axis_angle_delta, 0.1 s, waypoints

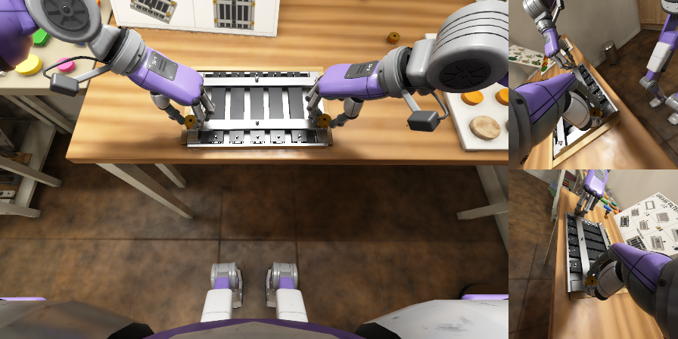R 387 -139 51, 0 0 -100, 52 86 0, 18, tips 15 31 124, 24 64 126, 6 64 126, -11 43 56. L 384 125 51, 0 0 -100, 10 99 0, 18, tips 15 -28 125, 25 -59 125, 6 -63 125, -10 -43 56. Base. Head 0 69. Camera 132 1 435, 36 0 -93, 0 -100 0

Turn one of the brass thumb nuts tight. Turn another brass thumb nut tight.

right position: -0.2 -0.2 -0.1; rotation: 0.00 0.00 -1.00 18.5; gripper: 0.3; thumb: 0.2 2.1 -0.8; index: -0.2 -1.3 -0.4; middle: 0.0 -1.2 -0.5; ring: 0.0 0.0 0.0
left position: -0.3 -0.1 0.0; rotation: 0.00 0.00 -1.00 18.5; gripper: 0.4; thumb: 0.3 -2.4 -0.9; index: -0.3 1.2 -0.4; middle: 0.0 1.0 -0.5; ring: 0.0 0.0 0.0
base: 0.0 0.0 0.0
head: -0.1 -0.4
